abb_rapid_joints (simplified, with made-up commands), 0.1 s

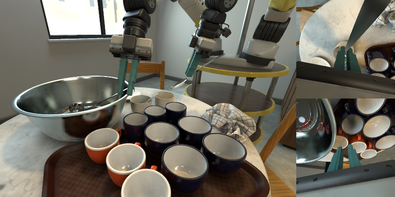R joints 2 58 13 59 -15 36 -24, 881 -64 178, 46 20 -87, -54 84 -9, 15. L joints 4 35 25 108 -11 37 -23, 567 -30 175, 1 -29 -96, 74 64 -19, 7. Camera 1130 233 324, -69 -60 -40, -65 76 1
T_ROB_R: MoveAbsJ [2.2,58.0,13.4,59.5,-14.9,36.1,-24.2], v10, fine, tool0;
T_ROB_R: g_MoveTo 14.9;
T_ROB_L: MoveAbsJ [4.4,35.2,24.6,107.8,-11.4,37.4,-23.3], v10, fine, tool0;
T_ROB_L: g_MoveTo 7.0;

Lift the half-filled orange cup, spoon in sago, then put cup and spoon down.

T_ROB_R: MoveAbsJ [2.1,64.8,15.2,52.4,-15.4,33.8,-28.2], v300, fine, tool0;
T_ROB_L: MoveAbsJ [4.4,35.2,24.6,107.7,-11.4,37.5,-23.3], v10, fine, tool0;
T_ROB_L: g_MoveTo 0.0;
